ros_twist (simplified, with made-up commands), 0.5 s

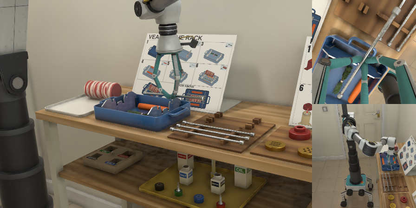R 451 -240 902, 0 -1 -100, -100 -6 0, 5, tips 0 -11 199, 5 5 198, -6 5 198. Base. Camera -532 -1060 1251, 71 65 -28, 66 -75 -6

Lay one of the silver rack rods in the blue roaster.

twist: {linear: {x: -0.026, y: 0.206, z: -0.011}, angular: {x: 0.02, y: 0.01, z: 0.02}}
gripper: {position: 0.000}
thumb: {thumb_x: 0.000, thumb_y: 0.000, thumb_z: 0.000}
index: {index_x: 0.000, index_y: 0.000, index_z: 0.000}
middle: {middle_x: 0.000, middle_y: 0.000, middle_z: 0.000}
cmd_vel: {linear: {x: 0.000, y: 0.000}, angular: {z: 0.000}}
